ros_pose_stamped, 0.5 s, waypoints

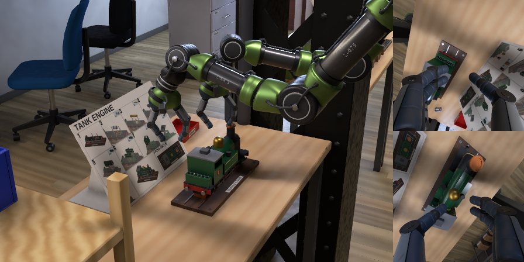R 608 42 1067, -11 -8 -99, -78 -61 14, 42, tips 0 -30 145, 12 29 147, -12 29 147. L 669 221 1083, -13 -6 -99, 92 37 -14, 38, tips 0 29 146, 12 -27 146, -12 -27 146. Base. Camera -81 1423 1756, 44 -79 -42, -88 -48 -2
right_pose: {position: {x: 0.6081, y: 0.0419, z: 1.0669}, orientation: {x: 0.896, y: -0.439, z: -0.032, w: 0.063}}
right_gripper: {position: 0.0418}
right_thumb: {thumb_x: 0.0000, thumb_y: -0.0300, thumb_z: 0.1453}
right_index: {index_x: 0.0115, index_y: 0.0289, index_z: 0.1466}
right_middle: {middle_x: -0.0115, middle_y: 0.0289, middle_z: 0.1466}
left_pose: {position: {x: 0.6690, y: 0.2210, z: 1.0834}, orientation: {x: -0.556, y: -0.828, z: 0.060, w: 0.037}}
left_gripper: {position: 0.0379}
left_thumb: {thumb_x: 0.0000, thumb_y: 0.0285, thumb_z: 0.1456}
left_index: {index_x: 0.0115, index_y: -0.0265, index_z: 0.1464}
left_middle: {middle_x: -0.0115, middle_y: -0.0265, middle_z: 0.1464}
base: {forward: 0.0000, left: 0.0000, turn_left: 0.000}

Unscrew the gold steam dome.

right_pose: {position: {x: 0.6105, y: 0.0430, z: 1.0048}, orientation: {x: 0.891, y: -0.449, z: -0.032, w: 0.062}}
right_gripper: {position: 0.0423}
right_thumb: {thumb_x: 0.0000, thumb_y: -0.0303, thumb_z: 0.1453}
right_index: {index_x: 0.0115, index_y: 0.0294, index_z: 0.1464}
right_middle: {middle_x: -0.0115, middle_y: 0.0294, middle_z: 0.1464}
left_pose: {position: {x: 0.6698, y: 0.2210, z: 1.0831}, orientation: {x: -0.556, y: -0.828, z: 0.060, w: 0.037}}
left_gripper: {position: 0.0381}
left_thumb: {thumb_x: 0.0000, thumb_y: 0.0286, thumb_z: 0.1450}
left_index: {index_x: 0.0115, index_y: -0.0269, index_z: 0.1465}
left_middle: {middle_x: -0.0115, middle_y: -0.0269, middle_z: 0.1465}
base: {forward: 0.0001, left: 0.0001, turn_left: 0.001}
